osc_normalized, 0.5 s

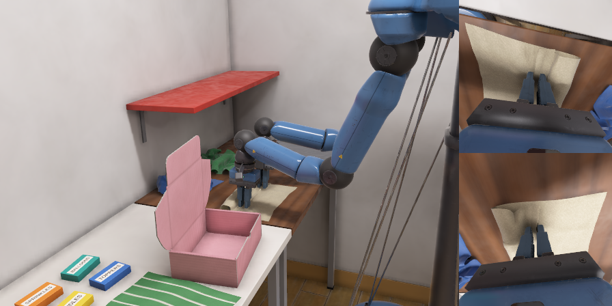R 540 -53 20, 6 0 -100, -100 -1 -6, 12. L 538 126 20, 6 0 -100, 100 1 6, 12. Base. Camera -22 1369 642, 42 -86 -31, -90 -42 -5

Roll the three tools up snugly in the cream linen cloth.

[0.014, 0.005, 0.184, 0.000, -0.073, 0.000, 0.75, 0.020, 0.000, 0.187, 0.000, -0.072, 0.000, 0.74, 0.000, 0.000, 0.000]
